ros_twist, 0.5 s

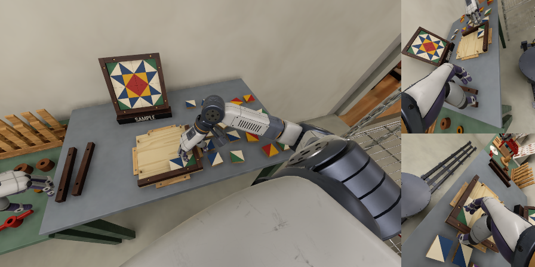R 385 -206 883, -5 -17 -98, 27 95 -18, 63, tips 15 8 125, 24 86 125, 7 86 125, -10 40 66, -22 39 60. L 479 270 962, 0 1 -100, -26 97 1, 38, tips 15 -20 125, 24 -74 125, 6 -73 125, -10 -40 66, -21 -39 59. Base. Head -35 52. Camera 111 -43 1432, 50 -35 -79, -57 -82 0

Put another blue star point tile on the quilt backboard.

right_twist: {linear: {x: -0.055, y: -0.129, z: -0.055}, angular: {x: 0.24, y: -0.07, z: 0.06}}
right_gripper: {position: 0.063}
right_thumb: {thumb_x: 0.000, thumb_y: 0.000, thumb_z: 0.000}
right_index: {index_x: 0.000, index_y: 0.000, index_z: 0.000}
right_middle: {middle_x: 0.000, middle_y: 0.000, middle_z: 0.000}
right_ring: {ring_x: 0.000, ring_y: 0.000, ring_z: 0.000}
right_little: {little_x: 0.000, little_y: 0.000, little_z: 0.000}
left_twist: {linear: {x: 0.000, y: 0.000, z: 0.000}, angular: {x: 0.00, y: 0.00, z: 0.00}}
left_gripper: {position: 0.038}
left_thumb: {thumb_x: 0.000, thumb_y: 0.000, thumb_z: 0.000}
left_index: {index_x: 0.000, index_y: 0.000, index_z: 0.000}
left_middle: {middle_x: 0.000, middle_y: 0.000, middle_z: 0.000}
left_ring: {ring_x: 0.000, ring_y: 0.000, ring_z: 0.000}
left_little: {little_x: 0.000, little_y: 0.000, little_z: 0.000}
cmd_vel: {linear: {x: 0.000, y: 0.000}, angular: {z: 0.000}}
head: {pan: 0.00, tilt: 0.00}
